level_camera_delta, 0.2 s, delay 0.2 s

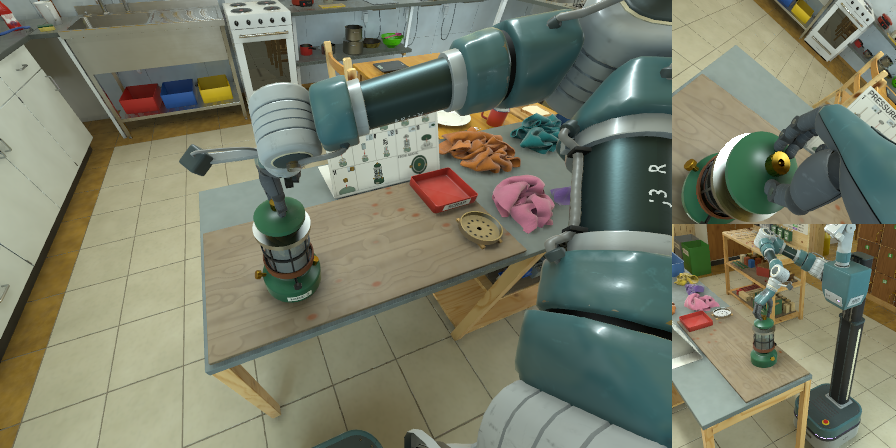R -109 343 363, 0 100 0, -38 0 93, 32, tips 15 23 124, 23 70 126, 6 70 125, -10 41 65, -21 39 60. Base. Head -20 48. Camera 625, 0 74 67, 100 0 0

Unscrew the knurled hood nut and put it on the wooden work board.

R497500500500608500499t500499500i500500500m500500500r500499501l500500500 B500500500
